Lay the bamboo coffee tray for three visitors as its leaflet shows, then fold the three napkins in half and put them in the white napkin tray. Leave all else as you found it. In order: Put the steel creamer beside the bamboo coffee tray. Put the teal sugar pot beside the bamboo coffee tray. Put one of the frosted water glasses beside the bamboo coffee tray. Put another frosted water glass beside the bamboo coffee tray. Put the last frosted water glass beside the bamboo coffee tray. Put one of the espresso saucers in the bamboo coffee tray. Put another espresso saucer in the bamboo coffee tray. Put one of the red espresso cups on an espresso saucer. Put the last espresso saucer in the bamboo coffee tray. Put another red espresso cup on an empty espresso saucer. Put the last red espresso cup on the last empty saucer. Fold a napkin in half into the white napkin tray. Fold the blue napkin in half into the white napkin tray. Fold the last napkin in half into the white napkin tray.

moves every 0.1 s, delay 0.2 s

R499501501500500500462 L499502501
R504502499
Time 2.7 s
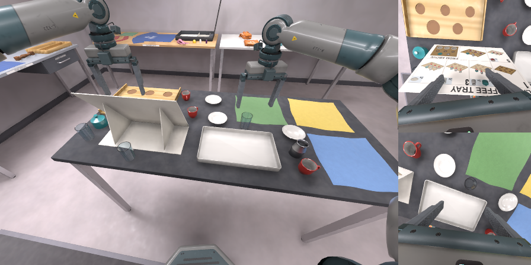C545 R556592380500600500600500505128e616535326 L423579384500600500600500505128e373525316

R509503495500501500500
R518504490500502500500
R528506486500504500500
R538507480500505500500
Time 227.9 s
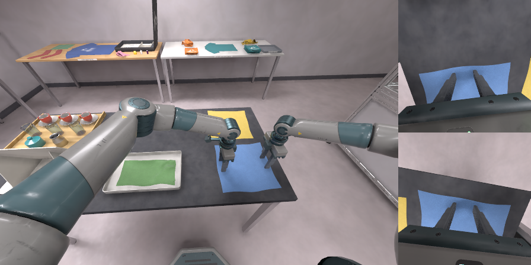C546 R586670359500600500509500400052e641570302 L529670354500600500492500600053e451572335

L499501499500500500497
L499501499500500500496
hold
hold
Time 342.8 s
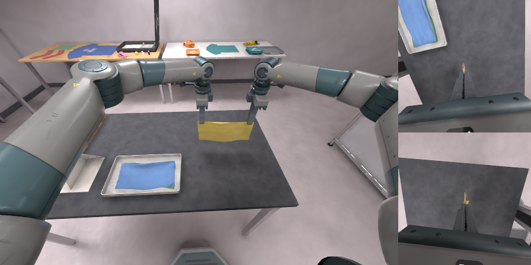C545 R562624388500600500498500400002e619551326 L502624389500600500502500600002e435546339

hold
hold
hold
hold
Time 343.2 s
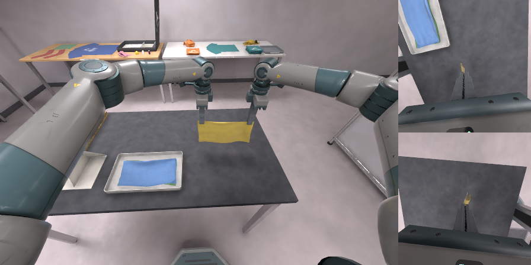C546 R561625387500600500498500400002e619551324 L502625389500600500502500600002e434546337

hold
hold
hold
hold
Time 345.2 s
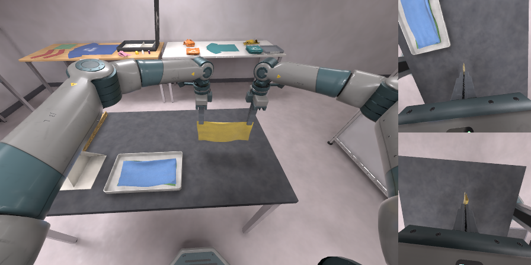C546 R560624386500600500498500400002e619551324 L501624387500600500502500600002e432546337

R456499474 L456499472
R455499472500499500500 L454500470499499500500
R454499472 L454500469
R454499472500499500500 L454499470
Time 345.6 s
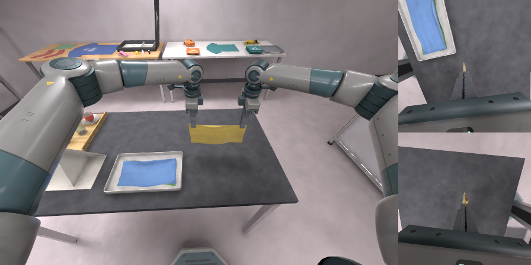C546 R550624380500600500498500400002e616551326 L490624381500600501501499600002e418544335

R454499472 L454499470500499500500
R454499472500499500500e471498515 L454499470
R453499472 L454499470e454497480
R454499472500499500500 L454499470499499500500e455496478
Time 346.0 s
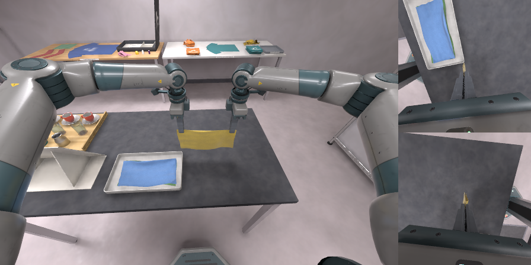C546 R536624372500600500499500400002e610551330 L476624372500600500501500600002e402543331

R454499472 L454499470499499500500
R454500472 L454500470
R454499472500499501500 L454500470
R454499472 L454499470500499500500
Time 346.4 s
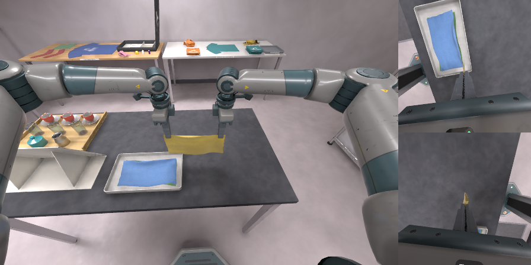C546 R522624364501600500500500400002e601550335 L462624363500600500500500600002e387542324

R455499472500498500500 L454499470
R455499471 L454499470
R455499471 L455500470499499501500
R454499472 L455500470e463500465
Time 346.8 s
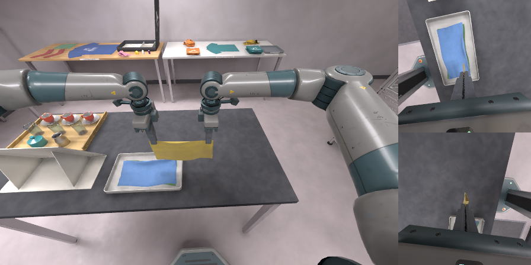C546 R507624355500600501501501400002e590550339 L448624354501600501499499600002e373542315

R455500472499499501500 L455500470499499501500
R455500472 L455499470500499500500
R455500472500499501500 L455499470500499500500
R455499472 L456499470500499500500
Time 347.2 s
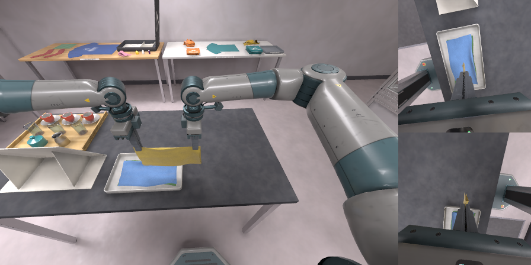C546 R493624347501600500502500400002e577550342 L434625346500600500498500600002e361542303

R455499472500499500500 L456499470
R456500472500499500500 L456500470
R458501472e453500498 L457501471500499501500e473506454
R464507475500499501500 L463506473e478506459
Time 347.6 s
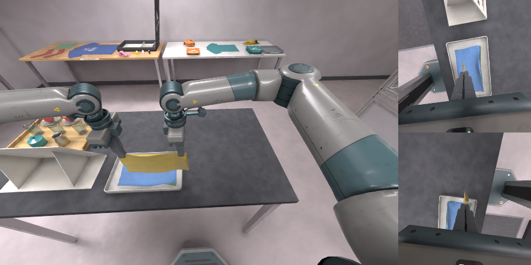C546 R479624339500600500503500400002e563550344 L419625337501600500497500600002e350544289

R472513479 L472512477
R484517485500499501500 L483516484
R493516490 L492516490
R499511495 L498512495499499500500
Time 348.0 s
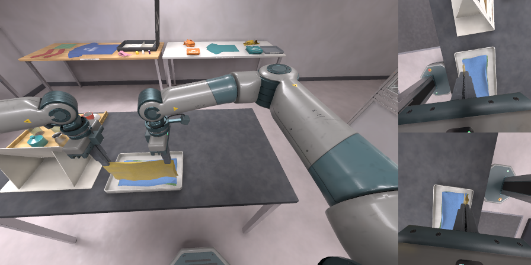C546 R467626331501600500504500400002e551551344 L407626329501600501496499600002e342546275

R501506497
hold
hold
hold
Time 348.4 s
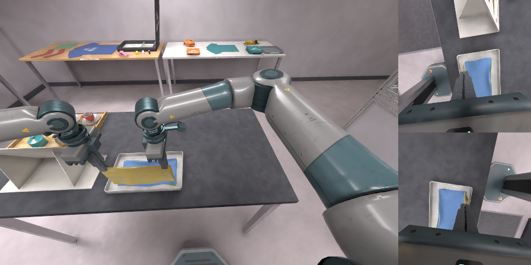C546 R465631329500600500505500400002e548554343 L405631326500600500496500600002e341548273

hold
hold
hold
R502499499 L502499499
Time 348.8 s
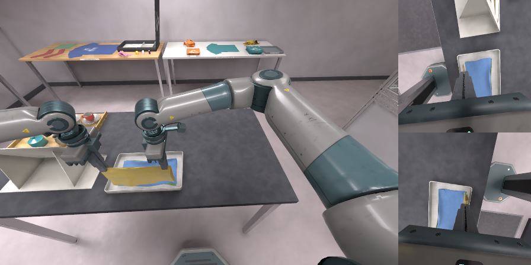C546 R465631329500600500505500400002e548554343 L405631326501600500495500600002e341548273

R503499500 L503499499
L504499499
R503499500
hold
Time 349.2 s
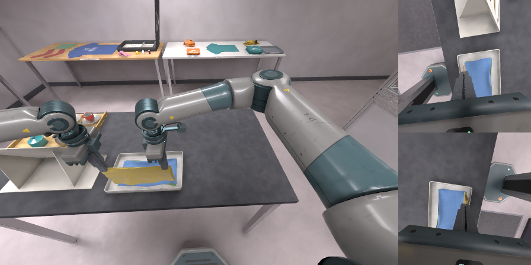C546 R465631329500600500505500400002e548554343 L405631326501600500495500600002e341548273

hold
hold
hold
hold
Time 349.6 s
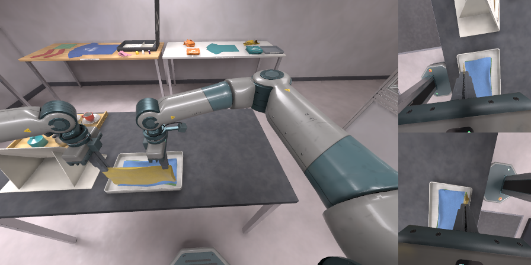C546 R465631329500600500505500400002e549554343 L406631326501600500495500600002e341548273

hold
hold
hold
R501500501 L501500501
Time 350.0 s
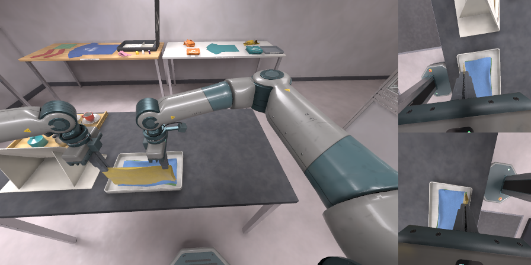C546 R465631329500600500505500400002e549554343 L406631326501600500495500600002e341548273

R501502504 L500502503
R501504507 L500506505
R501506510 L501509506
R501510509 L501512506
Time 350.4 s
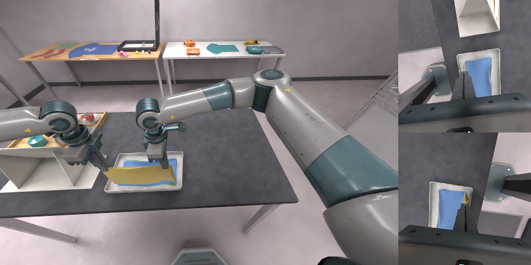C546 R465631330500600500505500400002e549554344 L406632327501600500495500600002e341548274

R501513508 L501514508
R501515509500500500500 L500514510499500500500
R500514512499500500500 L500513513
R500513515498500500500 L500511515498500500500
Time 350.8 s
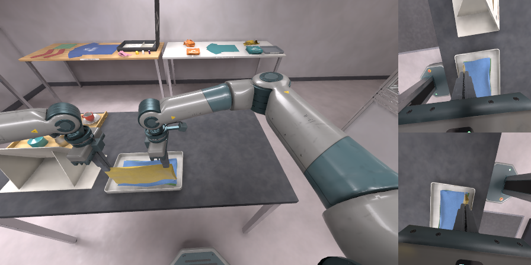C546 R465634333500600500505500400002e549556343 L406635329501600499495501600002e342550275

R500512516498500500500 L500511517
R501512517498500500500 L501511517498500501500
R501512516498500500500 L501512516498500500500
R501512516497500500500 L501512515497500500500
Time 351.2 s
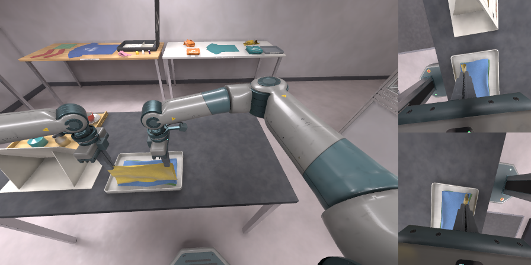C546 R465639337500600498505498400002e549560343 L405639334501600497495503600002e344551280

R500513515497500500500 L500512515497500500500e511503519
R500513515497500500500 L500513514497500500500e512502519
R500514514497500500500 L500513514497500500500
R501514514496500500500 L500514513496500500500
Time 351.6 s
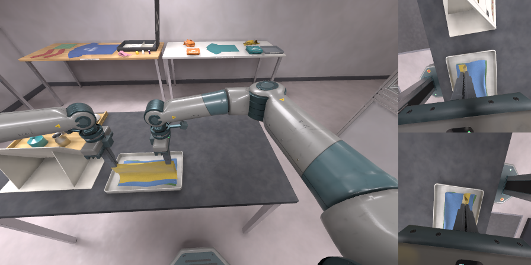C546 R465643342500600495505495400002e549563343 L405644339501600494495506600002e347553285

R501514513496500500500 L501513513496500500500
R500514513496500500500 L500513514496500500500
R500514513496500500500 L500514514496500500500
R500515513496500500500 L500514513496500500500
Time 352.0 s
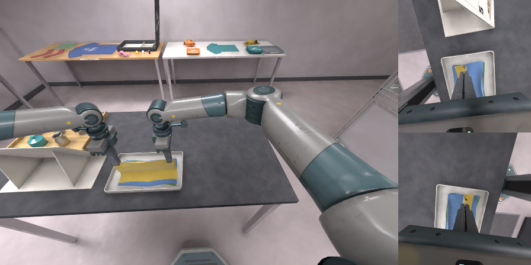C546 R464647347501600490505490401002e548566342 L405648343501599490495510599002e350553290

R501515513496500500500 L500514513496500500500
R501515513496500500500 L501513513496500500500
R501514513496500500500 L501514513
R500514513496500500500 L500514513497500501500
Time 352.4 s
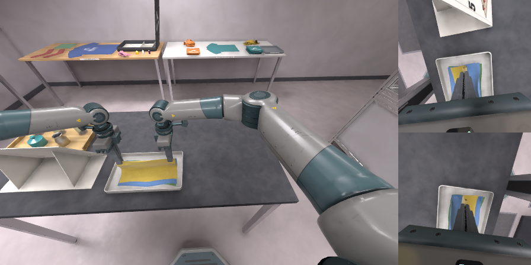C546 R464652351501599486505486401002e546570342 L405653348501599485495515599002e354556295

R500514513496500500500 L500514513497500500500
R500514514497500500500 L500514513496500500500
R501515513497500500500 L500514513496500500500
R501515513497500500500 L501513513
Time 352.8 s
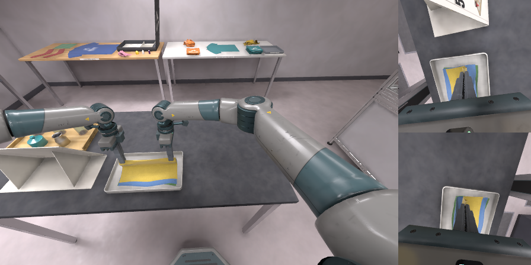C546 R464657356501598481505481402002e542574340 L404657352501598481495519598002e358559300

R501514512497500500500 L501513513497500500500
R501512511 L501512511
R500510509498500500500 L500510509498500500500
R501508507 L500508507498500500500
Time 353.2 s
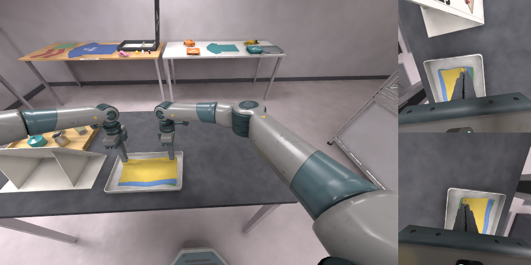C546 R464662360501597477505477403002e538577339 L404662356502597477495523597002e362562305

R501506506499500500500 L500506505
R501503503499500500500 L501503503
hold
hold
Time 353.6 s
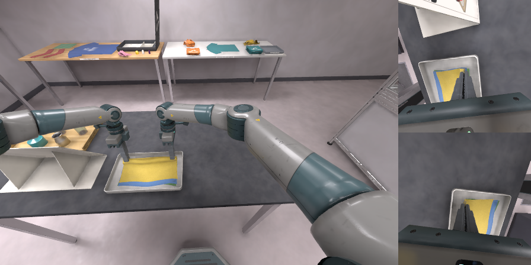C546 R464665363501597475505475403002e535579338 L404665359502597475496525597002e366564308

hold
hold
R501499501 L501499501
R501499502 L501499503
R501499504 L501499504
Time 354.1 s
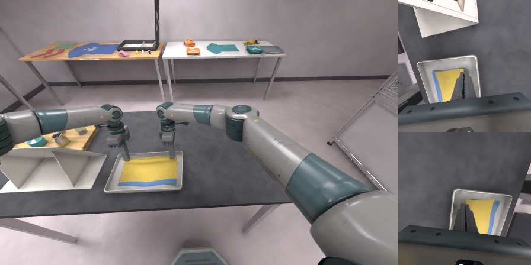C546 R464666363501597474505474403002e534580337 L404666360502597475496525597002e366565308

R501499504 L500499504
hold
L501498501
hold
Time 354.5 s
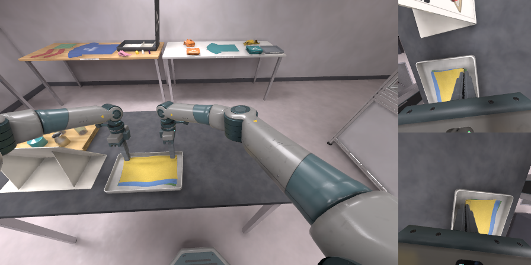C546 R463666365501597474505474403002e533580337 L404666361502597475496525597002e367565309

hold
hold
R501499499500500500516 L501499499500500500516
hold
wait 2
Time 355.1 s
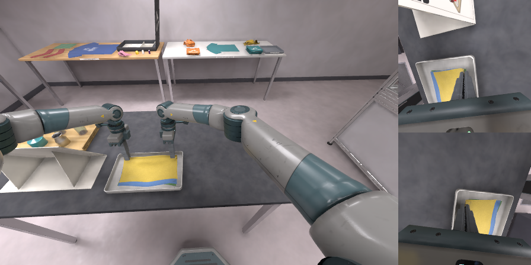C546 R463666365501597474505474403002e532580337 L404666362502597475496525597007e367565309

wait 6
R501498498
hold
hold
hold
R501496499 L501495499
R501492499 L501491500
R501486500 L501486501
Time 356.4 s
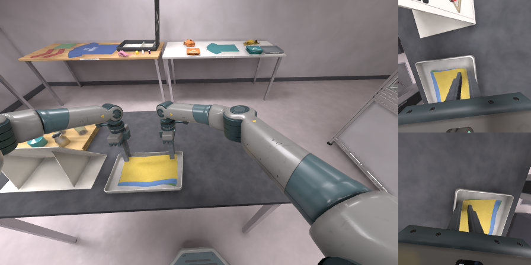C546 R463666365501597474505474403018e532580337 L404666362502597475496526597018e367565309

R502481501 L501482501
R503477502 L503477501
R505474502 L504474501
R506473501 L506472502e503486504
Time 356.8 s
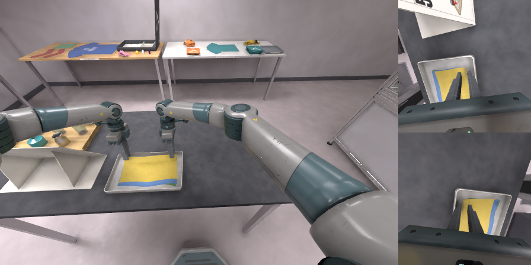C546 R463663365501597474505474403018e533578337 L404663362502597475496525597018e367564309

R508472501 L507471502
R508472501 L508472502
R508473501 L508473501
R507476501 L507476501
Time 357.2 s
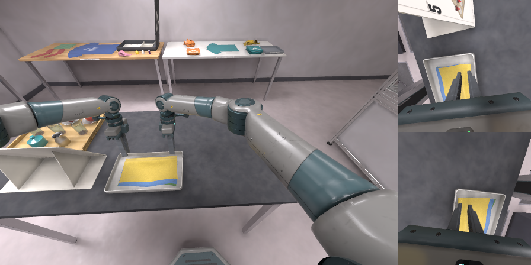C546 R465655366501597474505474403018e535574339 L405655363502597475496525597018e367559309

R506479501 L506480501
R505486500 L504486500
hold
hold
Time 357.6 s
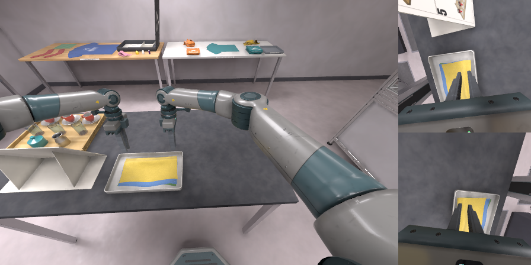C546 R466648367501597474505474403018e538569340 L407648364502597475496525597018e367556309

L501498499
hold
hold
R506495498502500500540 L505495498501500501540
R513491497503500500540 L510490498503500501540
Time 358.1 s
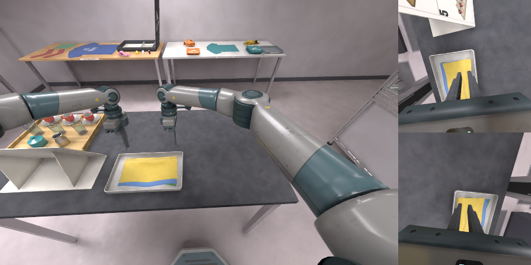C546 R467646367501597474505474403018e539568341 L408646364502597475496526597018e367555309

R522484496506500500540 L517484497505500501540
R530478495507500501540 L522479496507500500540
R538472494510500501540 L529473495509500500540
R545467493511500501530 L534469494511500500534
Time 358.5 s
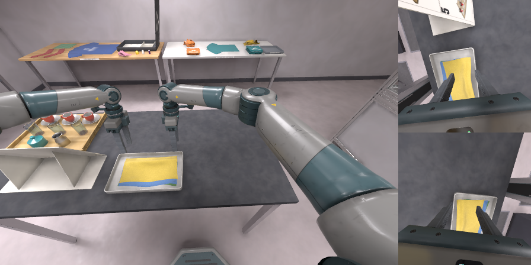C546 R471643367502598478505478403086e544567341 L411644363501597478496522597079e367554309

R550465491513500501500 L539465493513500501500e499480498
R554464490513500501500 L544464491513500501500e502478500
R558467487511500500500 L547466488512500500500e507478504
R560471484508500500500 L550470484510500500500
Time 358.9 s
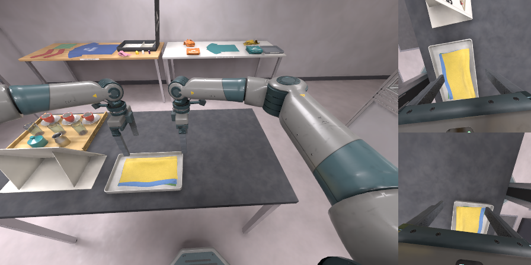C546 R484634365500600491505491401128e562559343 L420635362500599489495511599128e365549307

R561477480 L552475480
R562482477502500500500 L553480477
R563486475e562491481 L554485475
R564489474e561492478 L554488473
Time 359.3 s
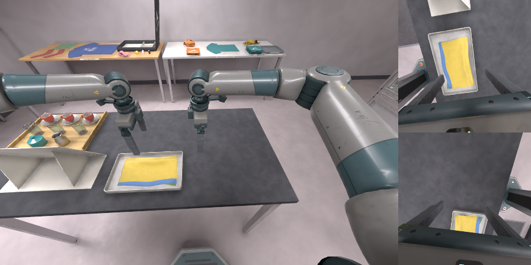C546 R502624361500600500505500400128e582551341 L435625358500600500495500600128e366541309

R564490474e560493475 L554489472
R564491473e558494472 L554489471
R564491473 L554490471
R563490473 L554490472
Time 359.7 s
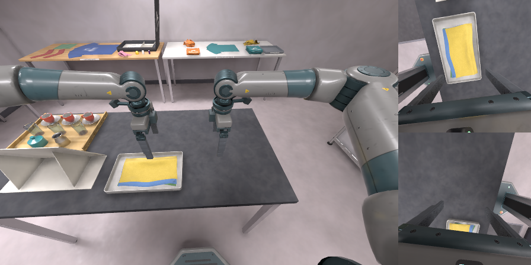C546 R521622353500600501505501400128e602549334 L452622350500600500495500600128e374538315

R563490473 L553490472
R562490473 L553490472
R560491474 L549491473e543491520
R556492475 L545492475e540491517
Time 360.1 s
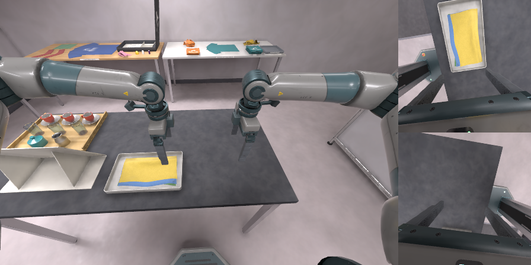C546 R541618345500600501505501400128e620547324 L468618341500600500495500600128e385536322

R549493478 L538493479
R541494481 L532494482
R531494486 L524495486
R522495489 L517496490
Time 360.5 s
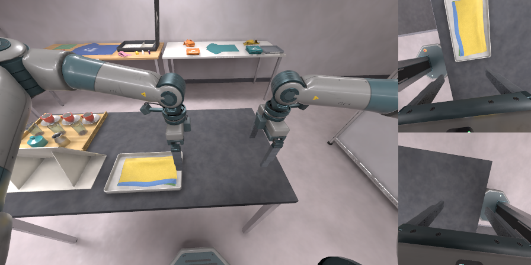C546 R558616338499600501505501400128e636547310 L482616334500600500495500600128e398532328

R513496493 L510497493
hold
hold
hold
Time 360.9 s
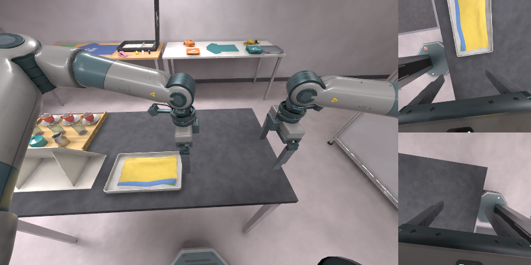C546 R565615335500600500505500400128e643547302 L488615332500600500495500600128e404531330

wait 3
R498499499 L497500498
R497499499
Re497496503
hold
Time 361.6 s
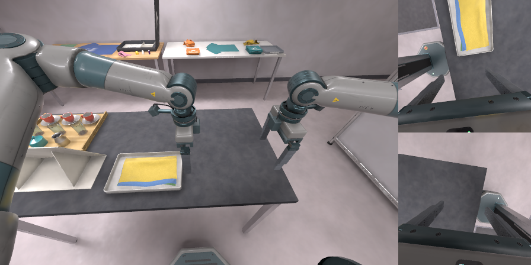C546 R565615335500600500505500400128e643547301 L488615331500600500495500600128e405531330

hold
hold
L499499499
hold
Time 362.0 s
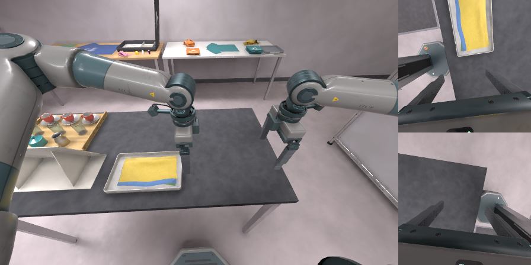C546 R565615335500600500505500400128e643546301 L488615331500600500495500600128e404531330

hold
hold
R499499499
hold
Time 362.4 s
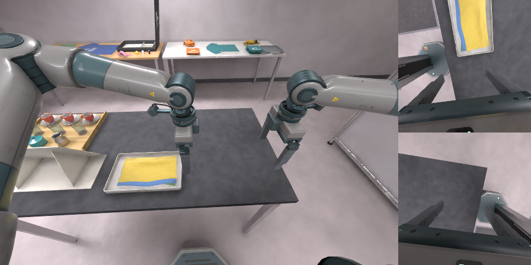C546 R565615335500600500505500400128e643546302 L488615331500600500495500600128e404531330

hold
hold
hold
hold
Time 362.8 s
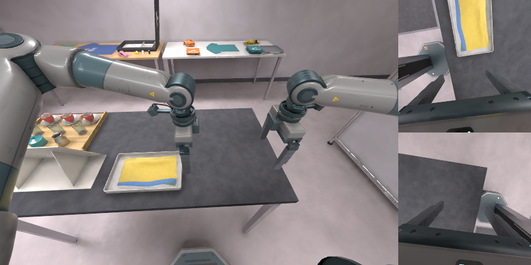C546 R565615335500600500505500400128e643546301 L488615331500600500495500600128e404531330

done
